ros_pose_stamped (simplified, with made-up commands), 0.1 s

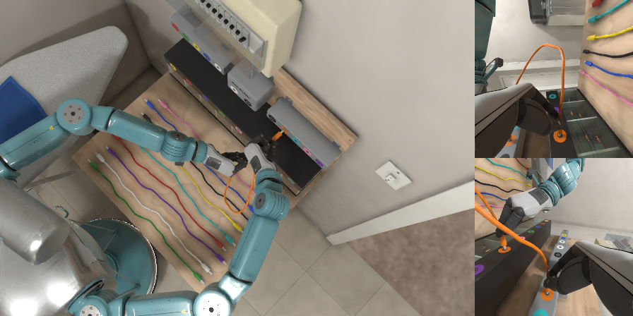R 726 -240 268, 80 11 -60, -6 99 10, 0, tips 15 37 125, 17 53 126, 6 44 67. L 667 -197 132, 76 -19 -62, 8 98 -20, 0, tips 14 -38 125, 16 -55 126, 6 -44 68. Base. Camera 419 -418 1486, 17 17 -97, 71 -71 0
right_pose: {position: {x: 0.7262, y: -0.2404, z: 0.2677}, orientation: {x: -0.006, y: 0.893, z: 0.060, w: 0.446}}
right_gripper: {position: 0.0000}
right_thumb: {thumb_x: 0.0148, thumb_y: 0.0372, thumb_z: 0.1248}
right_index: {index_x: 0.0168, index_y: 0.0529, index_z: 0.1260}
right_middle: {middle_x: 0.0063, middle_y: 0.0439, middle_z: 0.0674}
left_pose: {position: {x: 0.6668, y: -0.1974, z: 0.1321}, orientation: {x: -0.007, y: 0.899, z: -0.109, w: 0.424}}
left_gripper: {position: 0.0000}
left_thumb: {thumb_x: 0.0144, thumb_y: -0.0383, thumb_z: 0.1247}
left_index: {index_x: 0.0160, index_y: -0.0551, index_z: 0.1264}
left_middle: {middle_x: 0.0064, middle_y: -0.0438, middle_z: 0.0678}
base: {forward: 0.0000, left: 0.0000, turn_left: 0.000}

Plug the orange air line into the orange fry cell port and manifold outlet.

right_pose: {position: {x: 0.7297, y: -0.2412, z: 0.2677}, orientation: {x: -0.006, y: 0.893, z: 0.059, w: 0.446}}
right_thumb: {thumb_x: 0.0161, thumb_y: 0.0460, thumb_z: 0.1219}
right_index: {index_x: 0.0178, index_y: 0.0444, index_z: 0.1226}
right_middle: {middle_x: 0.0063, middle_y: 0.0439, middle_z: 0.0672}
left_pose: {position: {x: 0.6711, y: -0.1974, z: 0.1321}, orientation: {x: -0.007, y: 0.899, z: -0.109, w: 0.424}}
left_thumb: {thumb_x: 0.0155, thumb_y: -0.0464, thumb_z: 0.1228}
left_index: {index_x: 0.0175, index_y: -0.0439, index_z: 0.1226}
left_middle: {middle_x: 0.0064, middle_y: -0.0437, middle_z: 0.0683}
base: {forward: -0.0001, left: 0.0000, turn_left: 0.000}
